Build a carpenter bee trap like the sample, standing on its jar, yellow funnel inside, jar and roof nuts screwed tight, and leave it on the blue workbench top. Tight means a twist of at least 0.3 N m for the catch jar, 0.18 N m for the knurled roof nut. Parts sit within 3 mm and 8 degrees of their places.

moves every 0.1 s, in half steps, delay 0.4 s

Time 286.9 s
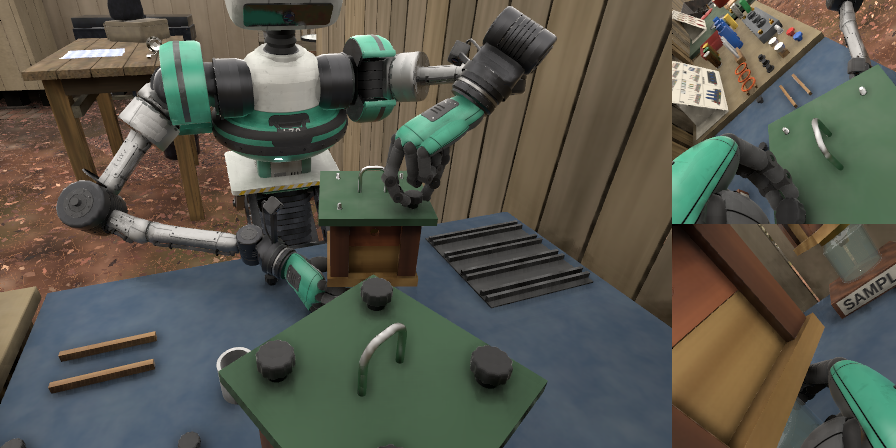C530 R515611394597520514514500401079t515498625i524592626m506591625r490542556l478542551e383595429 L531562383500600500599500515019t515469624i523435625m506436625r490457556l478458551e580535459

L500500500503506499500
hold
hold
hold
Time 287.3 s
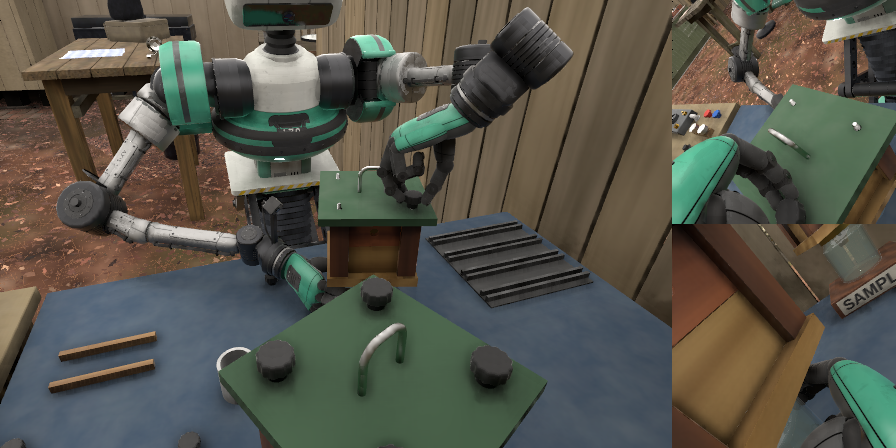C530 R515611394597520514514500401079t515498625i524592626m506591625r490542556l478542551e383595429 L531562382499600499590501457019t515469624i523435625m506436625r490457556l478458551e566533447

Lt500493498i500503499m500505498
L500500500500496500500t500501500i500499500m500500501
L500500500500474500500m500499500
L500500500500446500500t500501500i500498500m500498500
L501500503500418500500t500502500i500498500m500498499e573498565
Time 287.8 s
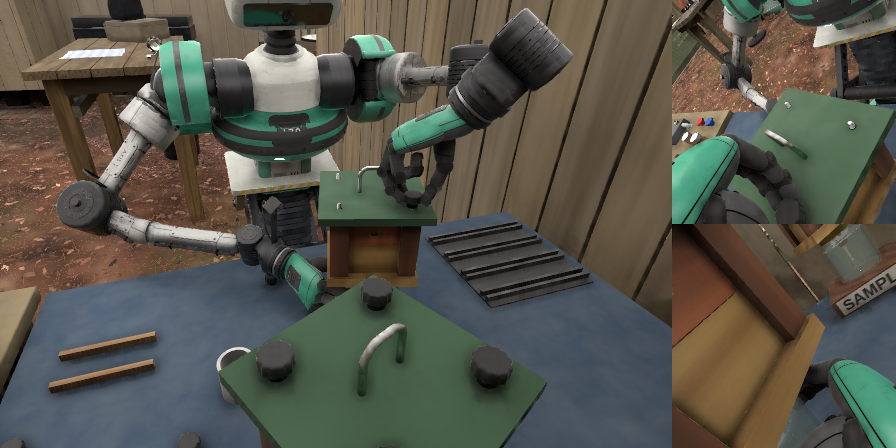C530 R515611394597520514514500401079t515498625i524592626m506591625r490542556l478542551e383595429 L531562382500600501589501454019t515469624i523435625m506436625r490457556l478458551e565533446

L499500502500398500500t500503500i500497500m500497500
L499498502499388502500t500504500i500496500m500497500
L498498499497386501500t500504500i500498500r500501502l500501502e557480582
Rt503536498i498482500r500501499 L498498499497390501500t500502500r500502504
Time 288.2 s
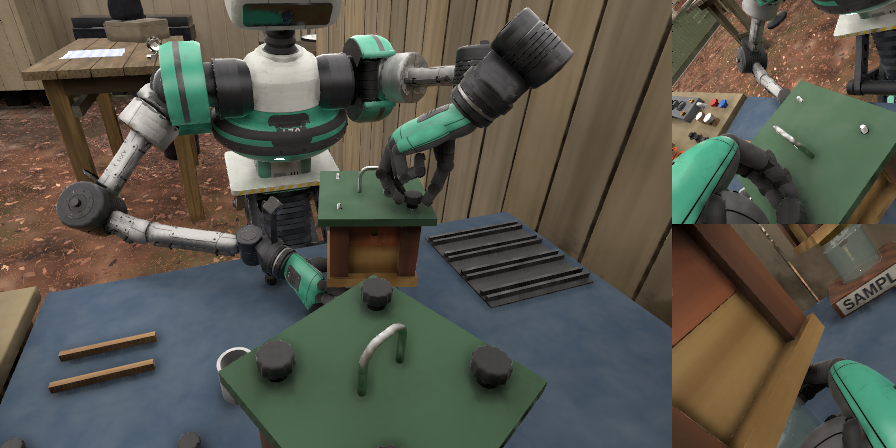C530 R515611394597520514514500401079t515498625i524592626m506591625r490542556l478542551e383595429 L531562382500600501596500473023t515472625i523434625m506434625r490457556l478458551e570534449

L498498499497394501500i500501500r500503505l500502505
L498496499499396502500r500501506l500501503e506454540
L498498499499396502500
L498498499500394500500r500500504l501500502
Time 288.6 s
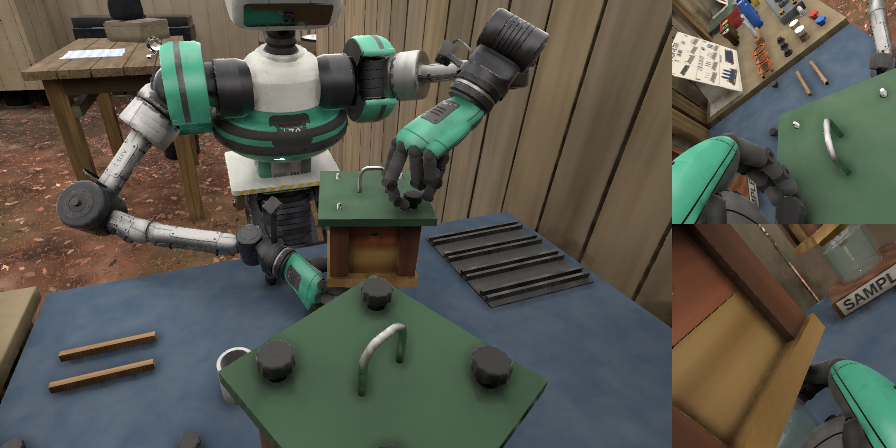C530 R515611394597520514514500401079t515498625i524592626m506591625r490542556l478542551e383595429 L531563382501600501587499549030t515476625i523430625m506431625r490457556l478459552e584531466

L498500499500388500500e460440480
L501498498499386497500
L501498498501386498500r500500501l500500502e431444449
L503498499501384498500
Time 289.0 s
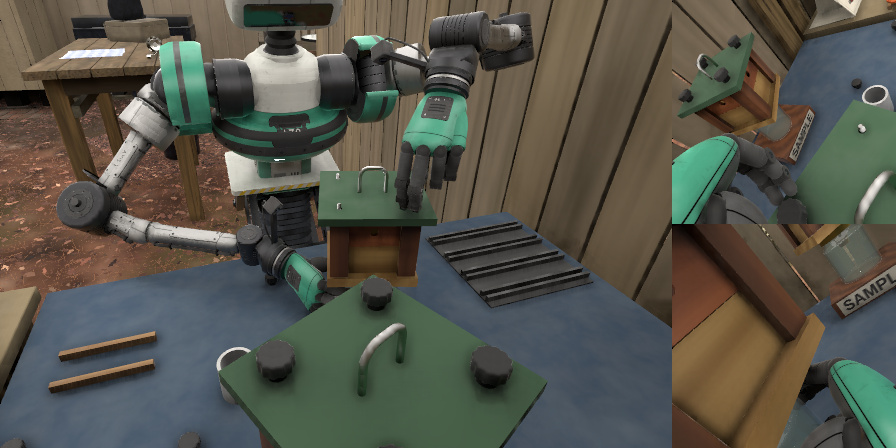C530 R515611394597521514514500401079t515498625i524592626m506591625r490543556l478542551e383595429 L531562382500600501528499596031t515476625i523431625m506431625r490459563l478460556e586523474

L503498499501384498500
L502498501503384499500e410482434
L499498502503386499500
L499498504503398497500e413490452
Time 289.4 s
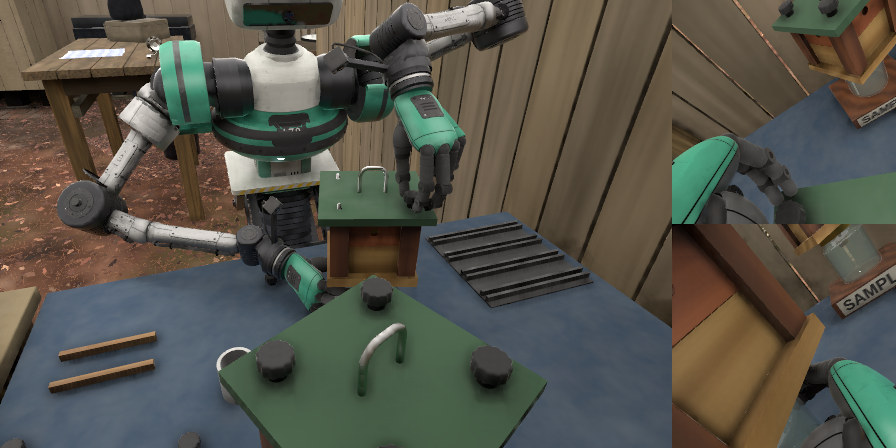C530 R515611394597520514514500401079t515498625i524592626m506591625r490543556l478542551e383595429 L531563382498600500449499586031t515476625i523431625m506431625r490460566l479461558e576511468

L499498504503418499500
L499496502501448498500
hold
L500500500502496501500
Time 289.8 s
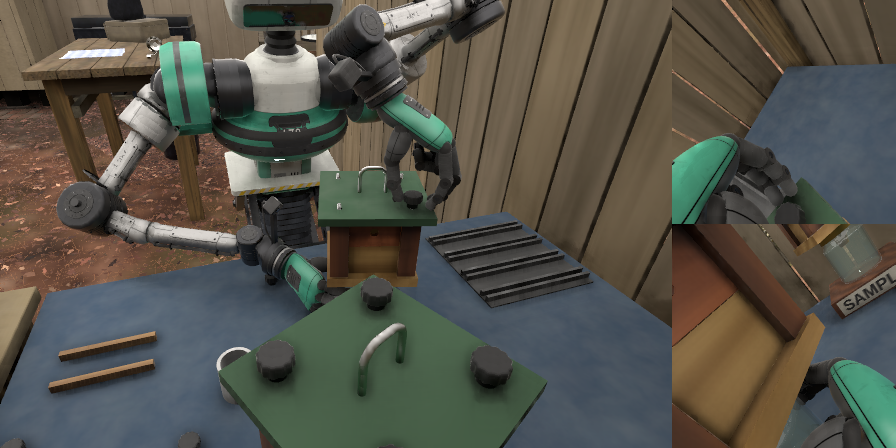C530 R515611394597520514514500401079t515498625i524592626m506591625r490543556l478542551e383595429 L531562382499600499402499518031t515477625i523431625m506431625r490460566l478461559e559507455

hold
Lt500498500
Lt500494500i500504500m500505500
hold
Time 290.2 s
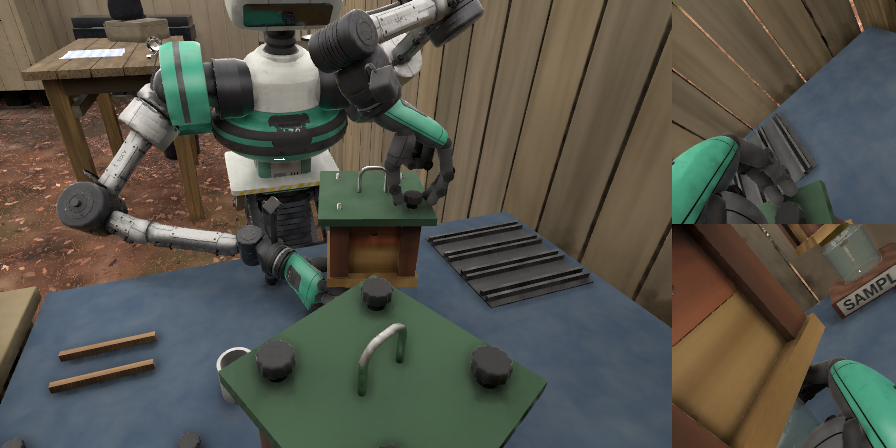C530 R515611394597520514514500401079t515498625i524592626m506591625r490543556l478542551e383595429 L531562382500600500403500478031t515477625i523431625m506431625r490460566l478461559e549508449

Rt501536499 Lt500499500i500504500m500505500
L502500501i500504500m500505500
Li500504500m500505500
Li500504500m500499500
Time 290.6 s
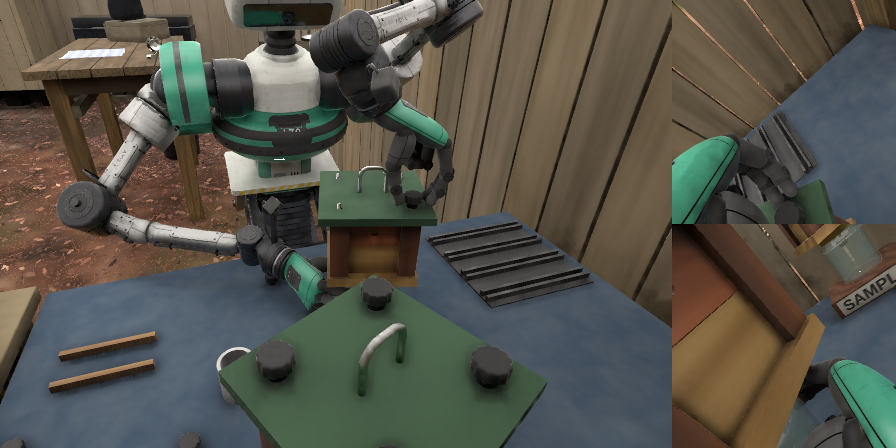C530 R515611394597520514514500401079t515498625i524592626m506591625r490543556l478542551e383595429 L531562382499600500403500477026t515474625i523433625m506433625r490460566l478461559e549508449

L499500502500516500500i500504500
L500500500500542500500i500504500e520484522
L500500500498570499500t500493498i500501499m500503499
L497500501498596499500t501486497i499504498m500507498r500500498l500500498
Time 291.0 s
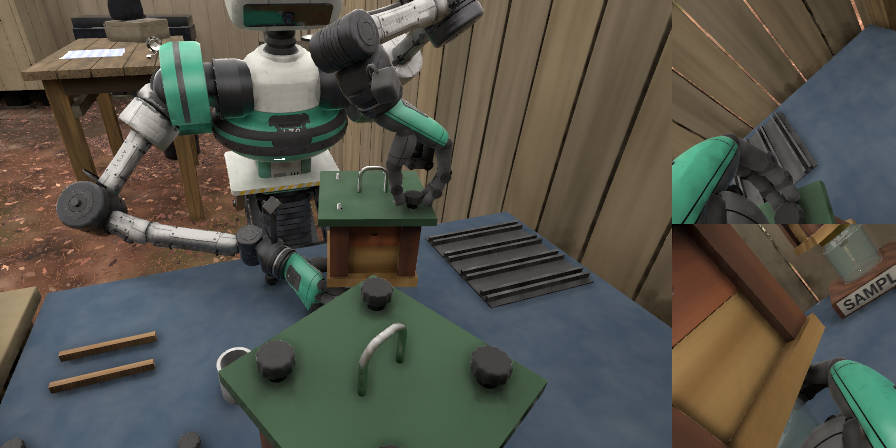C530 R515611394597520514514500401079t515498625i524592626m506591625r490543556l478542551e383595429 L531562382500600500403500477022t514475625i523438625m506438626r490460566l478461559e549508449

L497498501500610500500t500481495i499506498m500509497r500500497e577494560
L499498502500614500500t500482495i499508498m500509497l501499497
L499500502498614499500t499483495r500500497e586522565
L499500502498616499500r500500497l501499498
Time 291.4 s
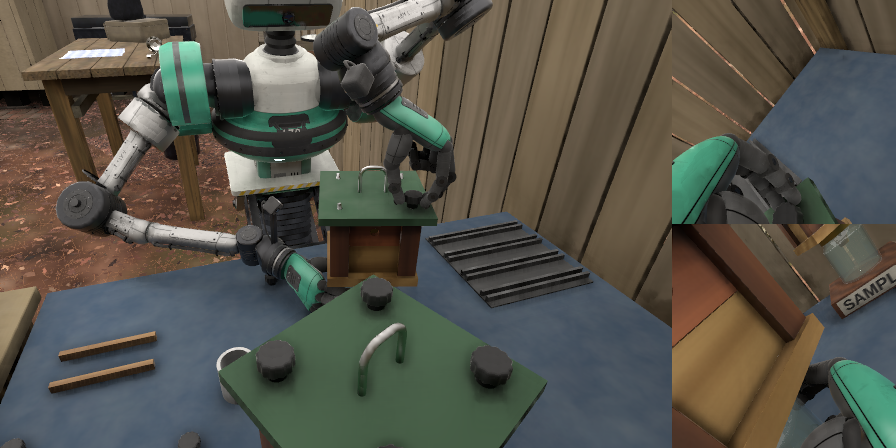C530 R515611394597520514514500401079t515497625i524592626m506591625r490543556l478542551e383595429 L531562382500600500401500515021t516474624i524439625m506437625r490460566l478461559e554505454

L499498504498616499500r500500497l500500498e576548557
L499498502499614502500t498483495r500500497l500500498
L501498503499612502500
L502498501497608501500m499510496r500499497l500499498
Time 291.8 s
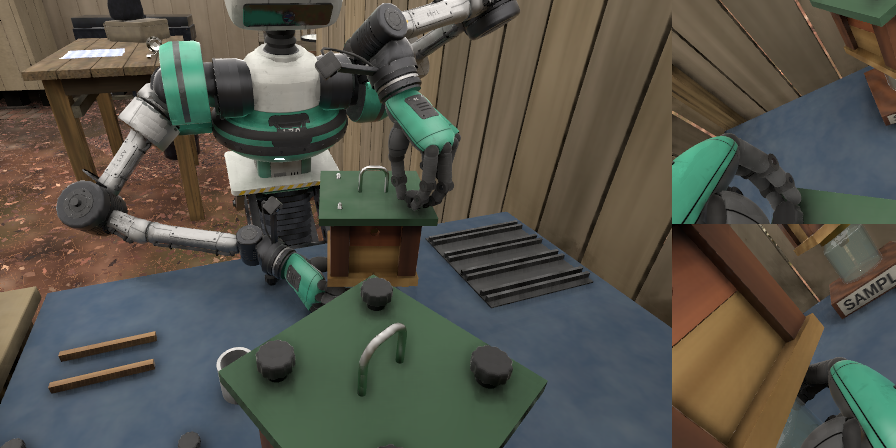C530 R515611394597520514514500401079t515497625i524592626m506591625r490543556l478542551e383595429 L531563382500600501445499583018t517472624i524440625m507437625r490460562l479460556e571507466

L502498501497604501500e525578487
L504498501499606502500
L504498501499610502500r499499499l500499498
L502498501499612502500
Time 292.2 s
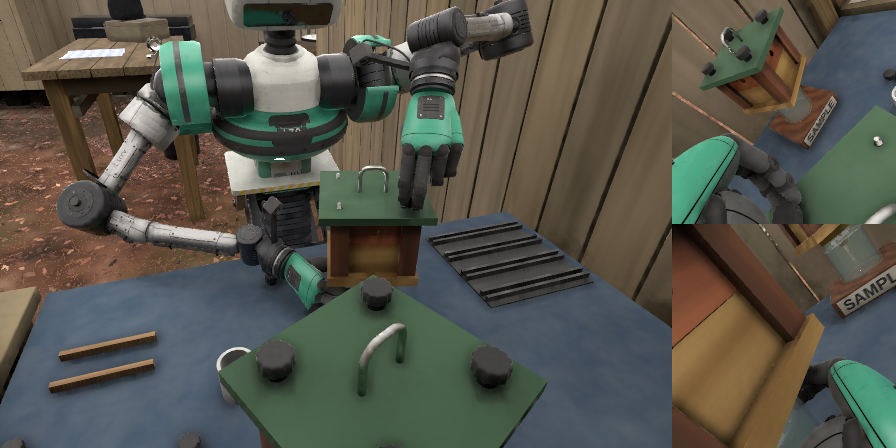C530 R515611394597520514514500401079t515497625i524592626m506591625r490543556l478542551e383595429 L530563382501600501525498597018t516472624i524440625m507437626r490460559l479459553e584518474

L502498501500614500500
L502498501500616500500r500499499e434512415
L500498500502608501500e422494419
L499498502502588501500
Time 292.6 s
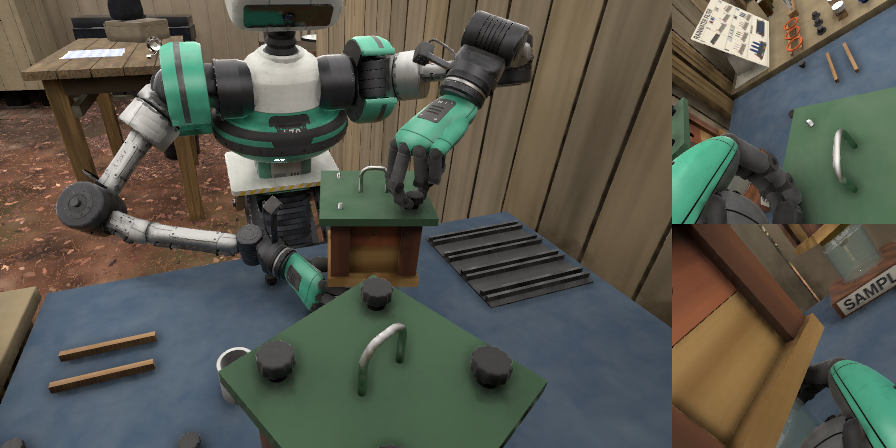C530 R515611394597520514514500401079t515497625i524592626m506591625r490543556l478542551e383595429 L530563383501600500586499551018t516472624i524440625m506437626r490458557l478458551e586532468

L499498502500562500500
L500498500500530500500
L500498500503510499500
Lt497485496i499506498m500509496r500499500
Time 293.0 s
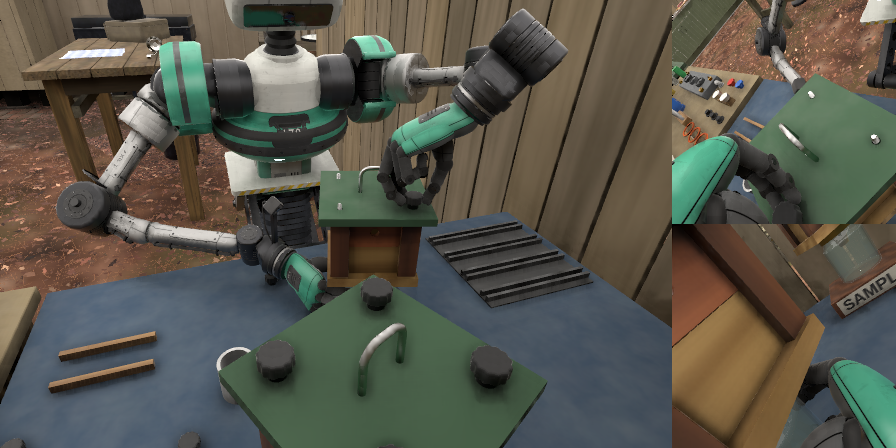C530 R515611394597520514514500401079t515497625i524592626m506591625r490543556l478542551e383595429 L530563383500600499596500474018t516472624i524440625m506437626r490458556l478458550e574535452

Lt497489497i499504498m500507497
Lt498493498i499503499m500505498
Lt501499500i500501500m500501500r500501500
L500498500500490500500t501500500i500499500m500499500
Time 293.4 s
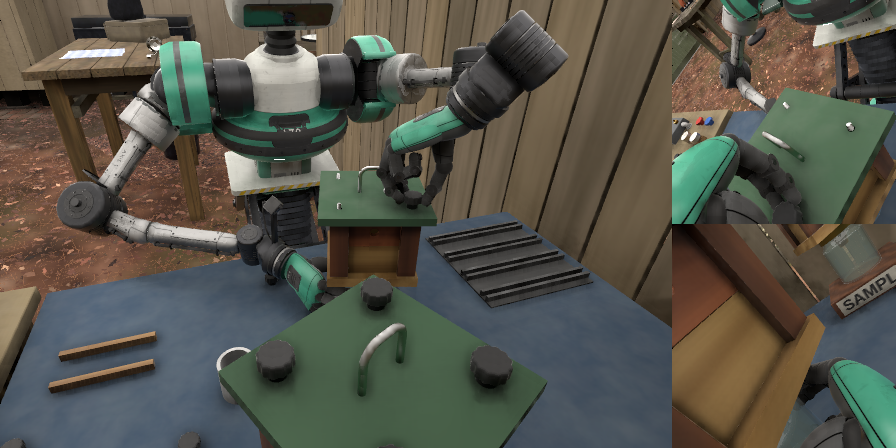C530 R515611394597520514514500401079t515497625i524592626m506591625r490543556l478542551e383595429 L531563383500600500589500454018t516472624i524440625m506437626r490457556l478458550e566534447

L498498499500466500500t501501500i500499500m500499500e531494527
L500500500500438500500t500501500i500498500m500498500
L500498500500412500500t500502500i500497500m500498500
L500500500499394502500t500504500i500492500m500495500r500501502l500502502e574498580
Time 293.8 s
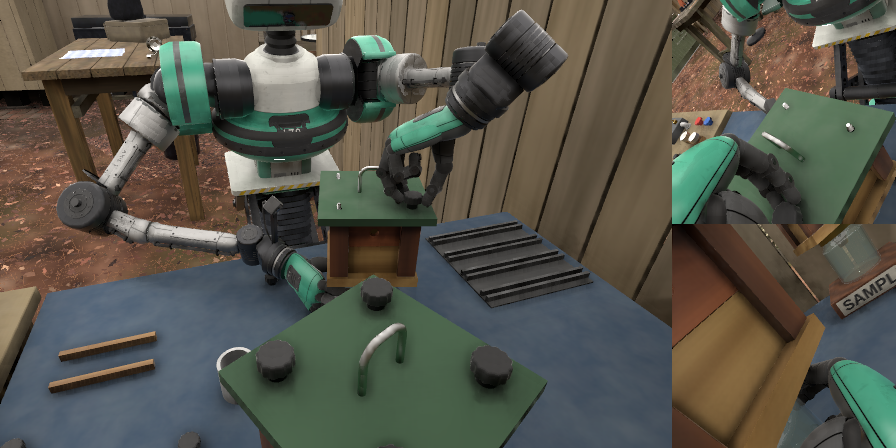C530 R515611394597520514514500401079t515497625i524592626m506591625r490543556l478542551e383595429 L530563383500600500589500455021t515473625i524439625m506436626r490457556l478458550e566534446

L500500500497386501500t500502500i500491500r500501504l500501503
L500498500497386501500i500495500l501502506e551476580
L498496499499388504500i500499500r500501506l501501503
L498498499499392504500m500500499l501502503
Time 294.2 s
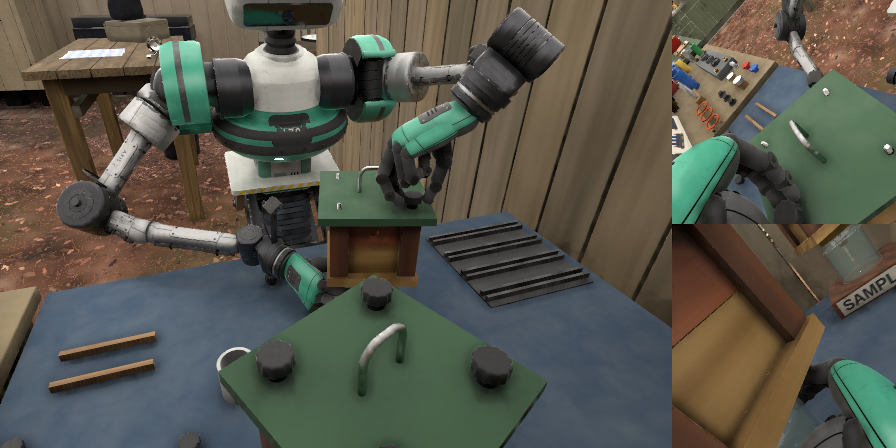C530 R515611394597520514514500401079t515497625i524592626m506591625r490543556l478542551e383595429 L530563383501600501600499505025t515475625i524436625m506433626r490458556l478458550e576534455

L498500499499394502500i500501500r500501504l500501503e501456530
L499500497500394500500
L499498497500392500500r500500502e469440492
L501500498501388498500l500500502
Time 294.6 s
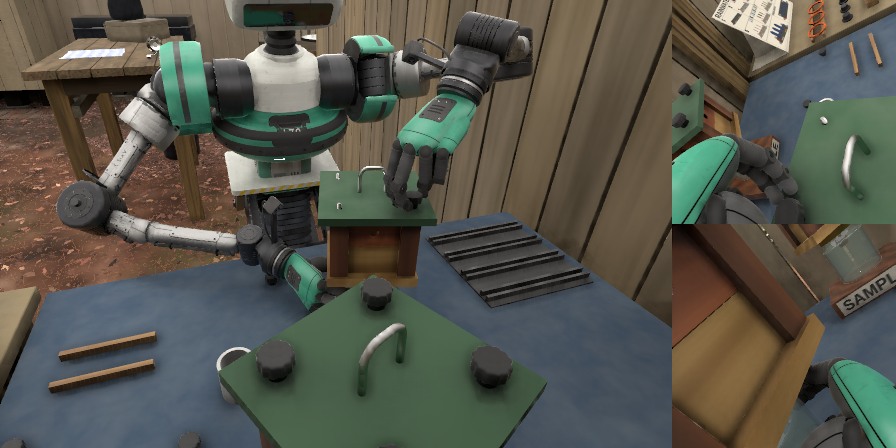C530 R515611394597520514514500401079t515497625i524592626m506591625r490543556l478542551e383595429 L530563383500600501564499577032t515477625i524430625m506430626r490460562l479460556e587529471

L503500499501386498500
L503498497501384498500e427452442
L503498499501384498500
L502498501501384498500e412472435
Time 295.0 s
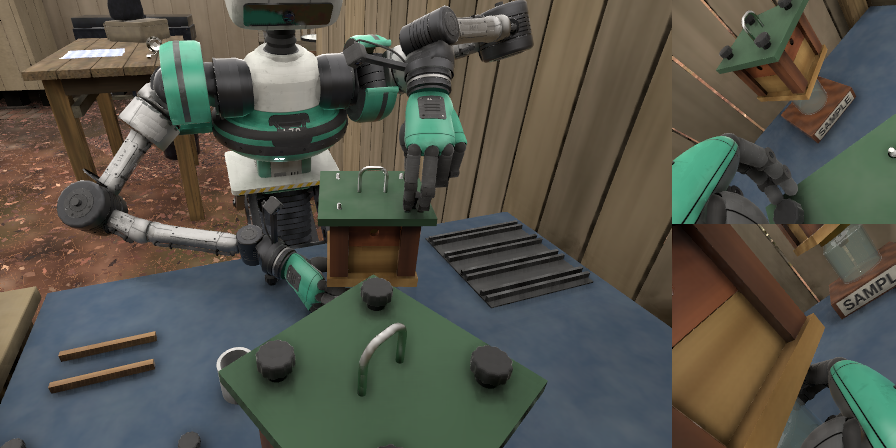C530 R515611394597520514514500401079t515497625i524592626m506591625r490543556l478542551e383595429 L530563382499600501490499600031t515477625i524430625m506430625r490460565l478461558e584519473

L502500501503384499500
L500500500503388497500e408490442
L499500502503406497500e420492456
L499496502501430498500
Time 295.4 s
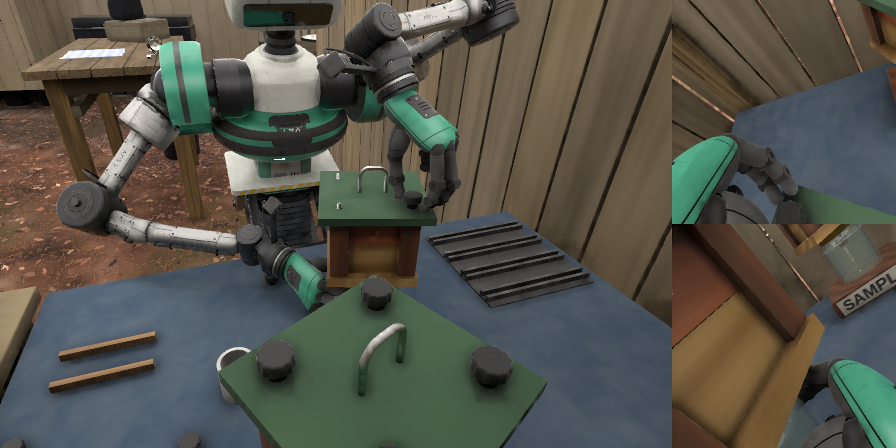C530 R515611394597520514514500401079t515497625i524592626m506591625r490543556l478542551e383595429 L531563382498600500419499559031t515477625i524430625m506430625r490460566l478461560e571510463

L501498503502462501500
hold
L499500502500498500500
hold
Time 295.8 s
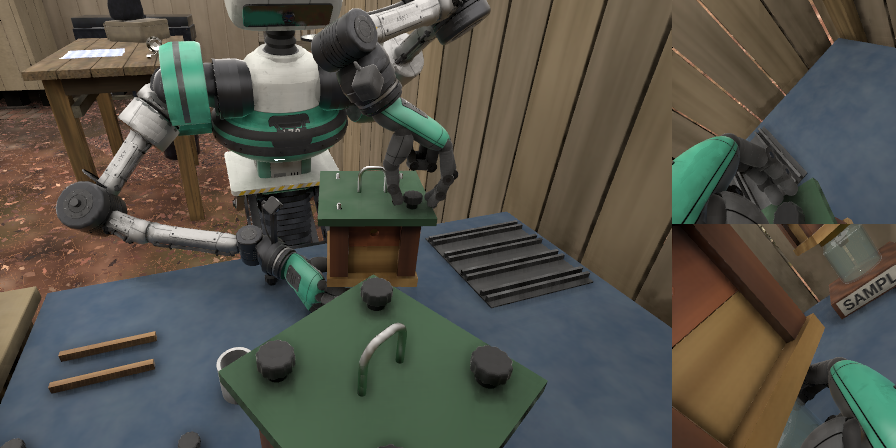C530 R515611394597520514514500401079t515497625i524592626m506591625r490543556l478542551e383595429 L531562382500600499401500488031t515477625i524430625m506430625r490460566l478461560e553507452

hold
Lt500496500i500503500m500502500
Lt500494500i500505500m500504500
Lt500494500i500505500m500504500
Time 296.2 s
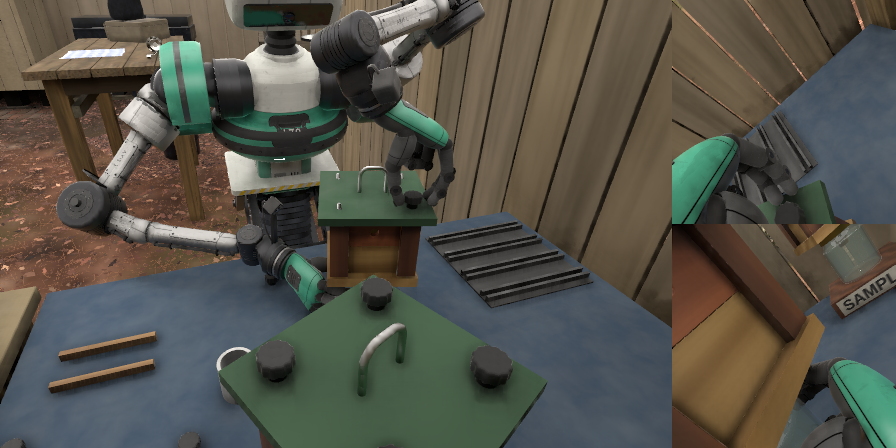C530 R515611394597520514514500401079t515497625i524592626m506591625r490543556l478542551e383595429 L531562382499600500403499477031t515477625i524430625m506430625r490460566l478461560e550508449

Lt500500499i500505500m500504500
Rt500536498i499482500 Li500505500m500504500
L502500501500504500500i500505500m500504500
L500498500500526500500i500506500m500504500
L498498499500552500500i499500500m500505500e527484526
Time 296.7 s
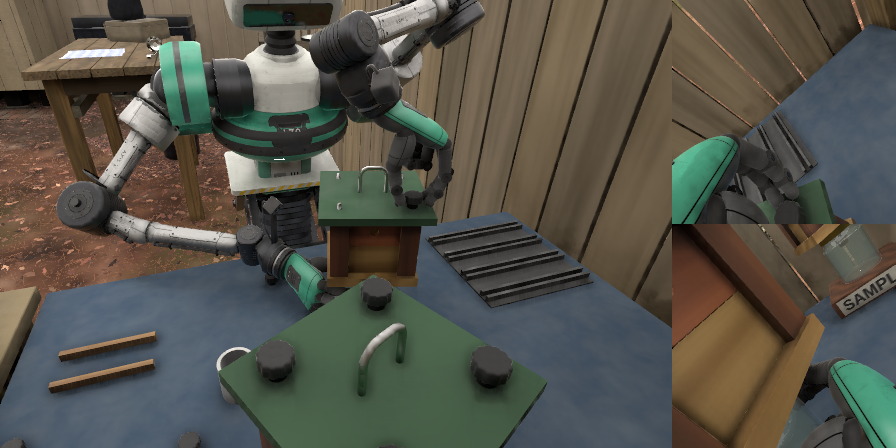C530 R515611394597520514514500401079t515497625i524592626m506591625r490543556l478542551e383595429 L531562382499600500403499477025t515474625i524435625m506433625r490460566l478461560e550508449

L498500499500582500500t500496500i499502499m500501500
L498500499500604500500t500489498i499506498m500502498r500499498l501499498e568488555
L498500499498612499500t500484496i499509497m500504497r500500497
L497500501498614499500t500483496i498510497m500506497l501499497e584514564
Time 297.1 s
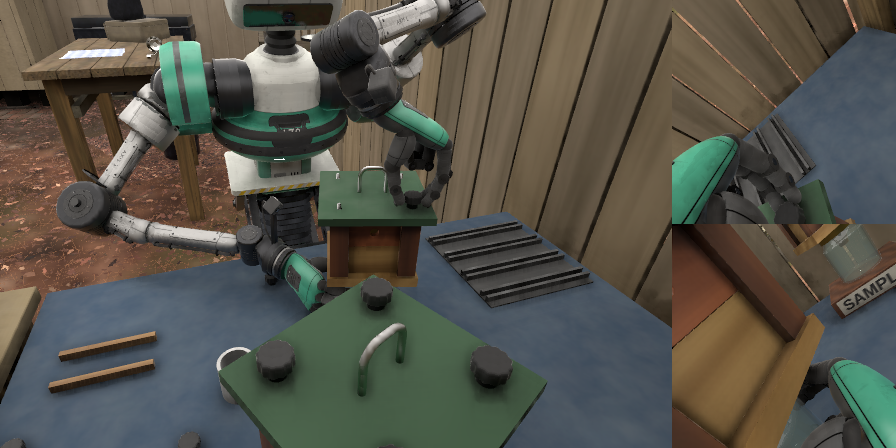C530 R515611394597520514514500401079t515497625i524591626m506591625r490543556l478542551e383595429 L531562382499600500401499485022t515476624i524439626m506438625r490460566l478461560e551508450

L497500501498614499500r500500497
L499500502498614499500r500500497l500500498
L499500504499614502500m500507497r500500497l500500498e571552553
L499500504499612502500t500485496r500500497l500500498
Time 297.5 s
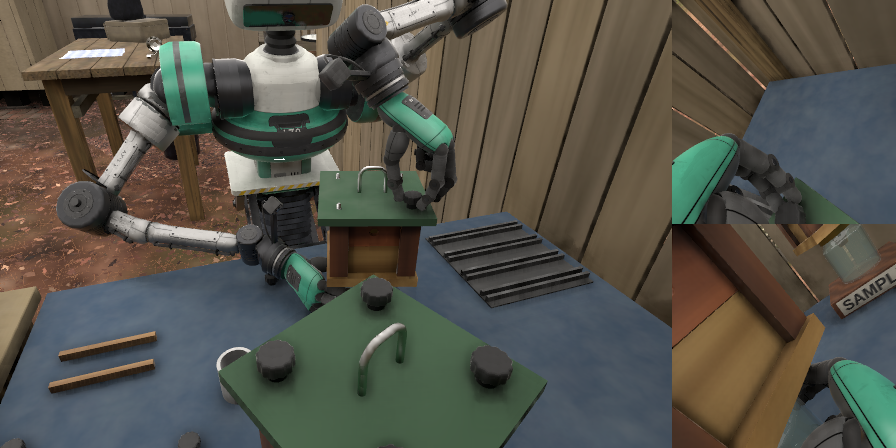C530 R515611394597520514514500401079t515498625i524592626m506591625r490543556l478542551e383595429 L531563382500600501415499552020t516474624i524440626m506438625r490459564l479460558e564506460

L499500502499608502500
L500500500499606502500i499511496r500499497l500499498
L502500501499606502500e519582475
L501500503499606502500
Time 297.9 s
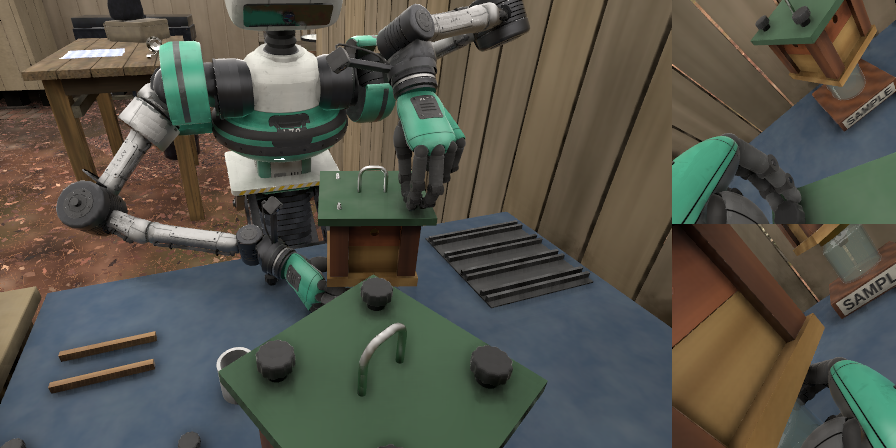C530 R515611394597520514514500401079t515497624i524591626m506591625r490543556l478542551e383595429 L530563382501600501482499598019t515473624i523439626m506438625r490460561l479460556e581514472

L503500503500608500500i498510497r499499499l500499498
L501500503500612500500
L499500502502616501500e444514422
L500500500502616501500r500499499
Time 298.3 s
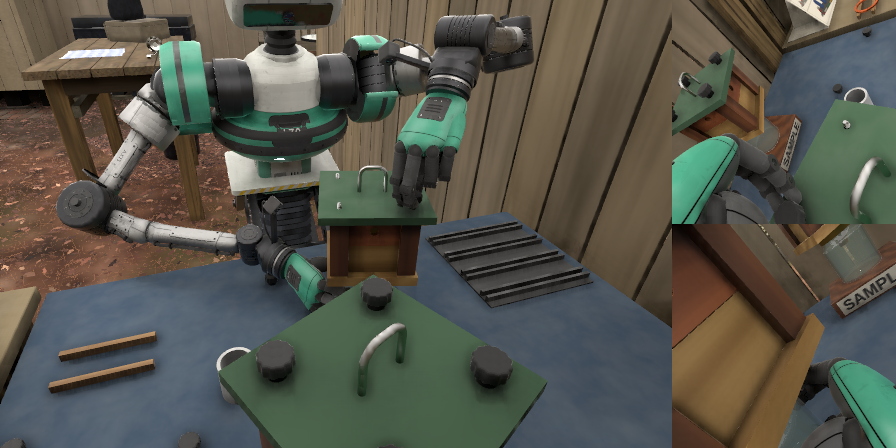C530 R515611394597520514514500401079t515497624i524591626m506591625r490543556l478542551e383595429 L530563382501600500558499581019t515473624i524440626m506438625r491459558l479459553e587528472

Rt502536499 L500500500502600501500e424488426
L501500503502578501500
L501498503503548499500
L501500503503520499500
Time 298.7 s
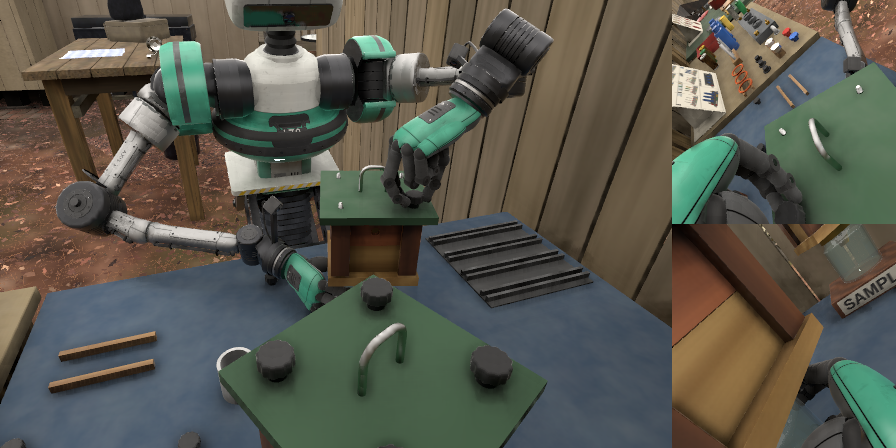C530 R516611394597520514514500401079t515497624i524591626m506591625r490543556l478542551e383595429 L530563383501600499599499513019t515473624i525440626m506438625r490458557l478458551e580535459

hold
hold
L500498500t502487497i498509497m499506498
L500498500500496500500t501494499i499504499m500503499
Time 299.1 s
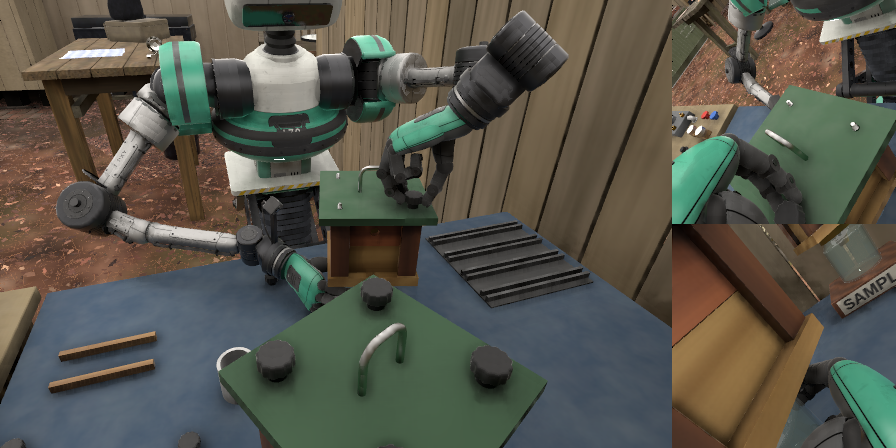C530 R515611394597520514514500401079t515497624i524591626m506591625r490543556l478542551e383595429 L530563383500600500590500456019t515473624i524440626m506438625r490458556l478458551e567534447

L500500500500474500500t500501500i500499500m501500500
L502500501500448500500i500499500m500499500
L502500501500418500500t501501500i500498500m500499500e568498563
L500498500500396500500t501502500i500498500m500498500
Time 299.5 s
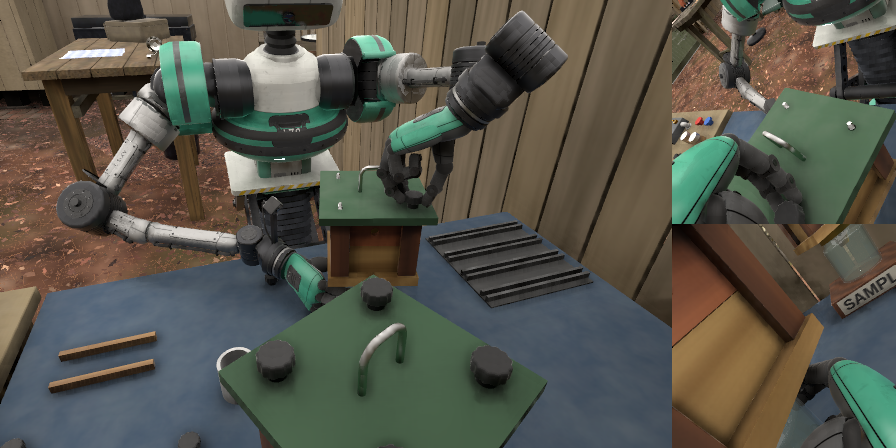C530 R515611394597520514514500401079t515497624i524591626m506591625r490543556l478542551e383595429 L530563383500600500589500455019t514473624i524440626m506438625r490458556l478458551e566534447

L498498499499386502500t500504500i500496500m500497499
L498500499497386501500t500503500i500491499m500495499r500500503l501502502e555480582
L499498497497388501500t500501500i499491499r500501504l501503503
L498498499499390504500t501499500i499496499m500498500r500500505l500502505
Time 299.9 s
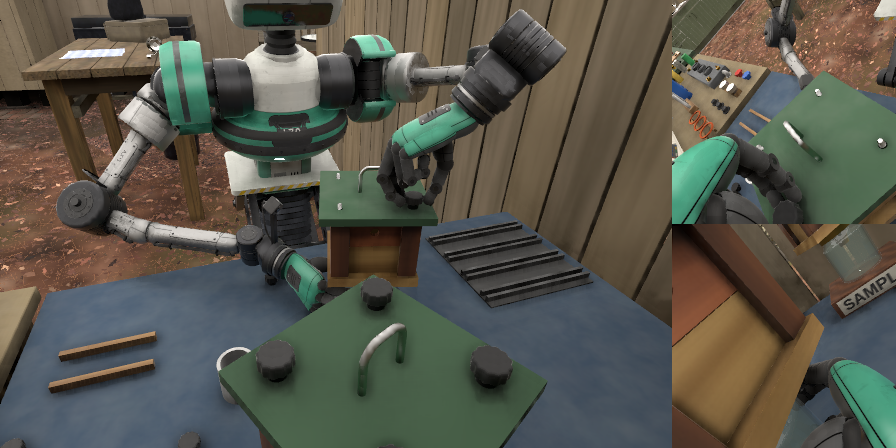C530 R515611394597520514514500401079t515497624i524591626m506591625r490543556l478542551e383595429 L531563383501600501600499499023t514475624i525437626m506435626r490458556l478458551e575534454

L496498499499392504500i499500500r500500504
L496500499499394502500r500500504e489448515
L499498497500392500500r500500502l501500502
L501498498500388500500i500501500r500500502
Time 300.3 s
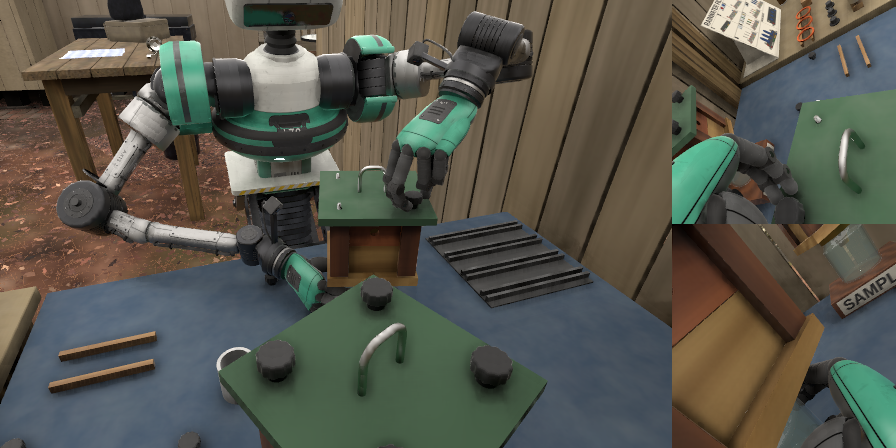C530 R515611394597520514514500401079t515497624i524591626m506591625r490543556l478542551e383595429 L531563382501600501569498573033t514477624i524429625m507430625r490458559l479461554e586530470

L501500498498386499500l500500502e446446459
L501500498499386497500r500501501l500500502
L501498498501384498500r500501501e420456437
L501500498503384499500
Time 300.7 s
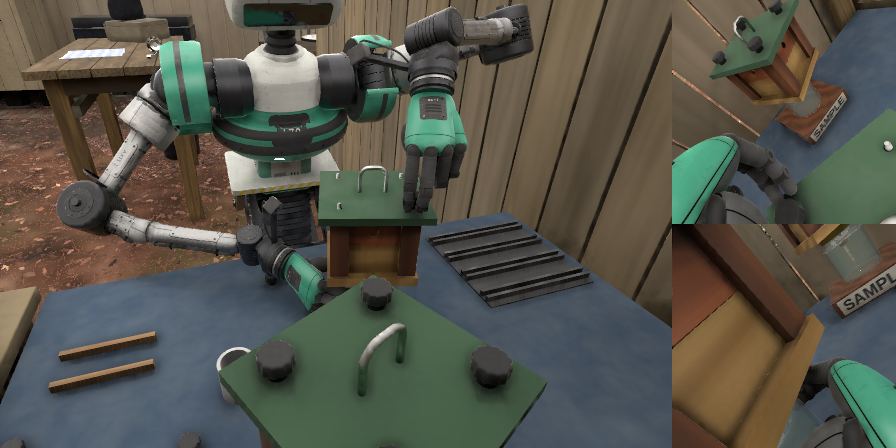C530 R515611394597520514514500401079t515497624i524591626m506591625r490543556l478542551e383595429 L531563382499600502496498600032t515476624i523430625m507430625r490458564l479461557e585521473

L500498500503384499500r500501501e412482435
L499500502503386499500e405482443
L499500502501400498500e416488455
L499498502501422498500
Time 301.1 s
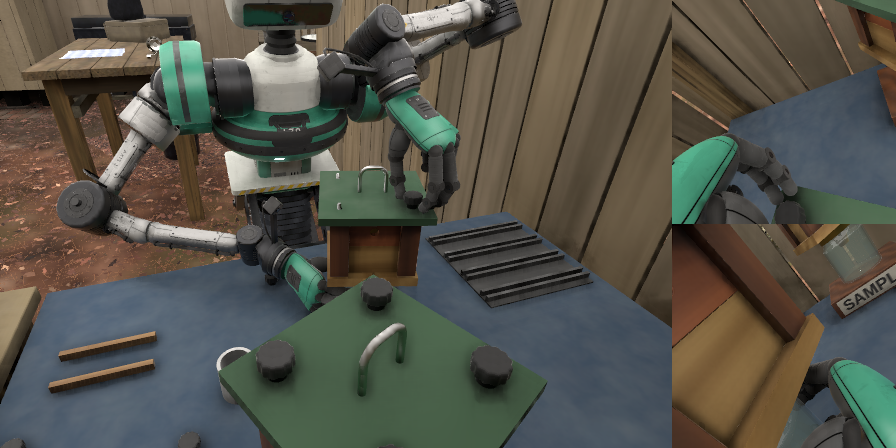C530 R515611394597520514514500401079t515497624i524591626m506591625r490543556l478542551e383595429 L531563382499600500423499563031t515476624i523430625m507430625r490459565l479461559e572511463

L499498502503452499500
L500500500503480499500
hold
hold
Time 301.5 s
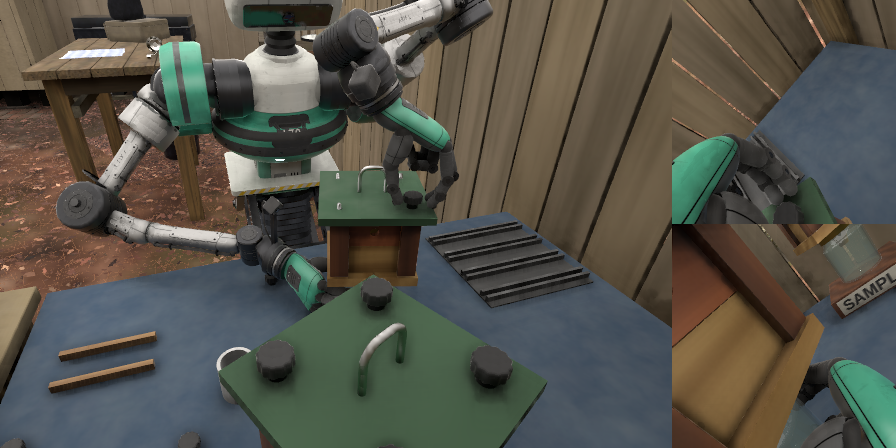C530 R515611394597520514514500401079t515497624i524591626m506591625r490543556l478542551e383595429 L531563382499600499400499492031t515476624i523430625m507430625r490460566l479461559e554507452

Lt500499500
Lt500495500i500504500m500504500
hold
Lt500495500i500505500m500504500
Lt500501500i500505500m500504500
L501500503500504500500i500505500m500504501
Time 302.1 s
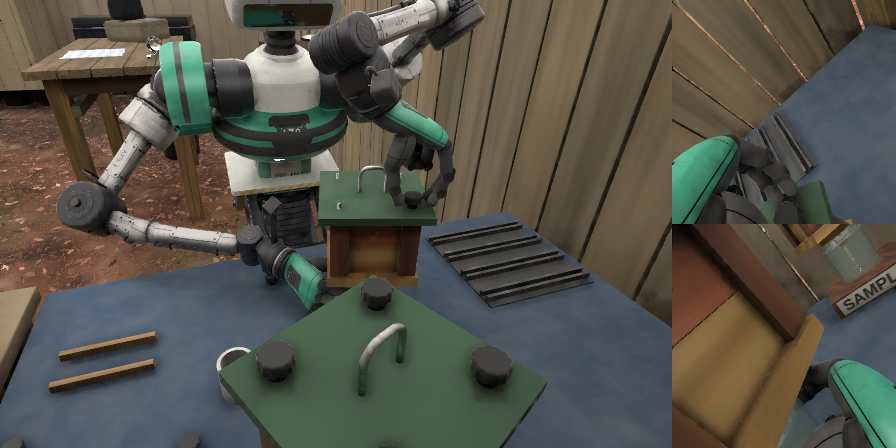C530 R515611394597520514514500401079t515497624i524591626m506591625r490543556l478542551e383595429 L531562382500600501403500477031t515476624i523430625m507430625r490460566l479461559e550509449

L502500501498526499500i500505500m500504500
L500500500498552499500i500505500m500499500
L498500499500582500500i500505500e551482542
L498498499500602500500t500494499i500501499m500503499
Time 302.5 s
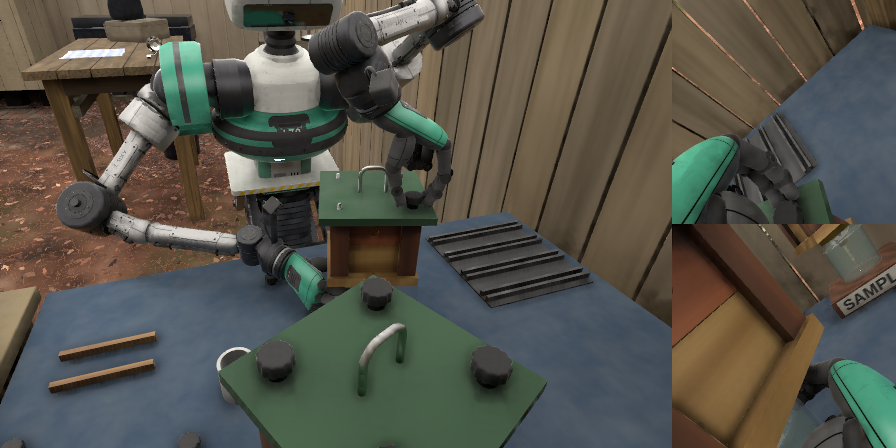C530 R515611394597520514514500401079t515497624i524591626m506591625r490543556l478542551e383595429 L531563382500600501403500477023t515473625i524436625m507435625r490460566l479461559e550509449

L497498501500612500500t500487497i499504498m499507498r500500498l500500498e580498563
L497500503500614500500t500481495i498506497m499510497r500500497l501500497
L497500503498616499500i498508497r500500497e585530567
L499500504497616501500t499483495r500500497l501499497
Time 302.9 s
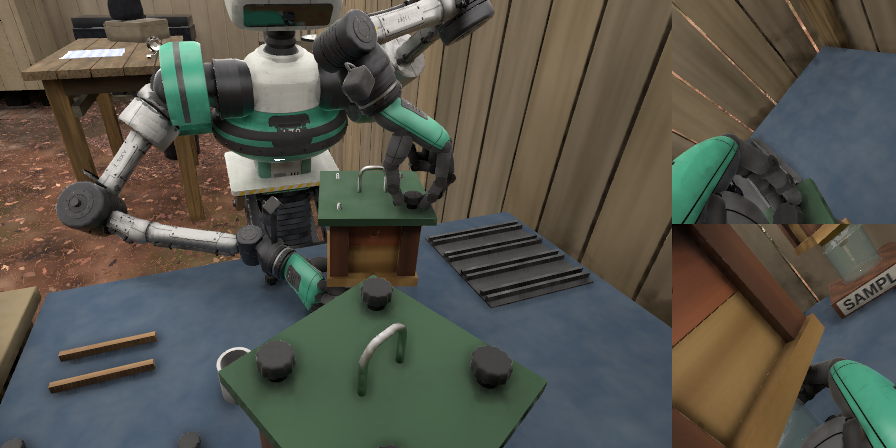C530 R515611394597520514514500401079t515497624i524591626m506591625r490543556l478542551e383595429 L531563382500600500401500513023t516476625i524440626m507436625r490460566l479461559e556507454

L499498504499614502500r500500497e571554553
L501498503500612500500r500500497l500500498
L501498503497610501500t498484495r500500497l500500498e540554524
L502498501497606501500
